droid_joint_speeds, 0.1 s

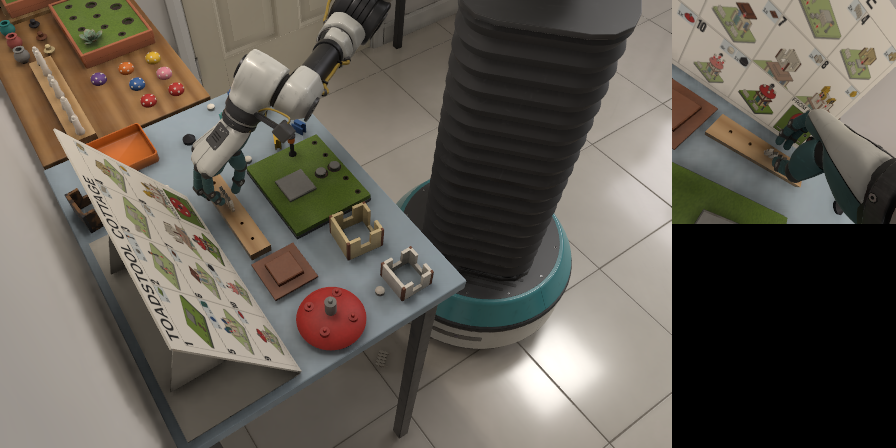R joints 17 28 85 5 -72 38, 509 -475 862, 0 0 -100, 77 -63 0, 18, tips 15 31 124, 24 63 125, 6 63 125, -10 40 66, -22 39 60. Torso joints 382. Base. Camera 1106 -76 1684, -57 -19 -80, -29 96 -2

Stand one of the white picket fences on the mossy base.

[-0.02, -0.06, -0.15, -0.06, 0.17, 0.00, 0.81, 0.000, 0.000, 0.000, 0.000, 0.000, 0.000, 0.000, 0.000, 0.000, 0.000, 0.000, 0.000, 0.000, 0.000, 0.000, 0.000, 0.000, 0.000, 0.00]
